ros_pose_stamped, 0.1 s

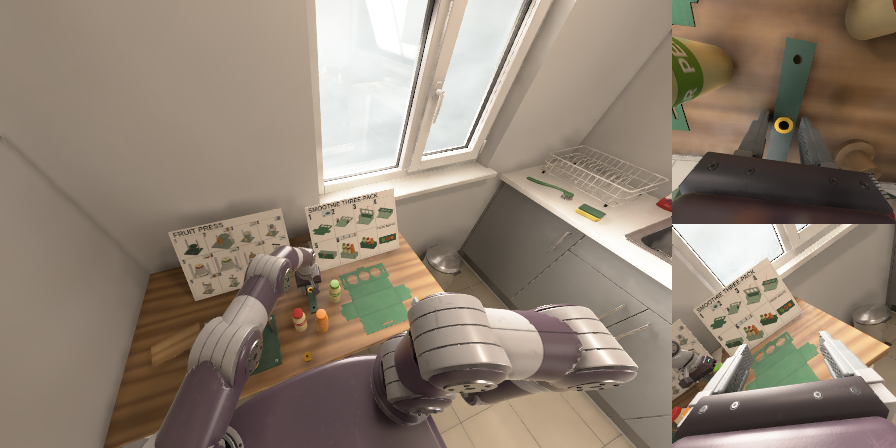R 210 -405 216, 92 -25 -29, -33 -90 -29, 94. L 497 -87 19, 0 -1 -100, 10 99 -1, 42. Base. Camera 18 -30 876, 67 -24 -71, -34 -94 0
right_pose: {position: {x: 0.2103, y: -0.4053, z: 0.2155}, orientation: {x: -0.771, y: 0.227, z: -0.595, w: 0.016}}
right_gripper: {position: 0.0940}
left_pose: {position: {x: 0.4972, y: -0.0874, z: 0.0192}, orientation: {x: -0.050, y: -0.999, z: 0.005, w: 0.001}}
left_gripper: {position: 0.0423}
base: {forward: 0.0000, left: 0.0000, turn_left: 0.000}

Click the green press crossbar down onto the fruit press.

right_pose: {position: {x: 0.2103, y: -0.4055, z: 0.2154}, orientation: {x: -0.771, y: 0.227, z: -0.595, w: 0.015}}
left_pose: {position: {x: 0.4972, y: -0.0872, z: 0.0156}, orientation: {x: -0.050, y: -0.999, z: 0.005, w: 0.000}}
